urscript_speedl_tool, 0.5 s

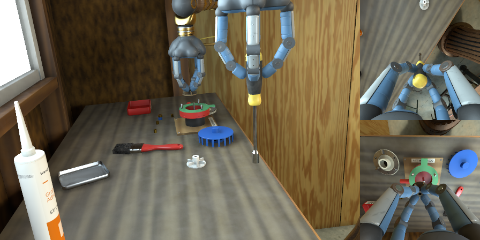R 9 290 1218, -1 100 0, -65 -1 -76, 12, tips 0 -16 178, 16 0 178, 0 16 178, -16 -1 178. L 131 133 652, 0 100 0, 21 0 98, 26, tips 0 23 177, 22 0 178, 0 -23 178, -21 0 177. Base. Camera 1383, -3 32 95, 100 9 0

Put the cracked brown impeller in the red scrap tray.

speedl(in_tool([-0.202, -0.027, -0.006, -0.04, -0.11, 0.00]), a=5) # right
rq_move(255) # right
set_thumb([0.000, 0.000, 0.000]) # right
set_index([0.000, 0.000, 0.000]) # right
set_middle([0.000, 0.000, 0.000]) # right
set_ring([0.000, 0.000, 0.000]) # right
speedl(in_tool([0.001, 0.000, 0.000, 0.00, 0.00, 0.00]), a=5) # left
rq_move(240) # left
set_thumb([0.000, 0.000, 0.000]) # left
set_index([0.000, 0.000, 0.000]) # left
set_middle([0.000, 0.000, 0.000]) # left
set_ring([0.000, 0.000, 0.000]) # left
set_base([0.000, 0.000, 0.000])
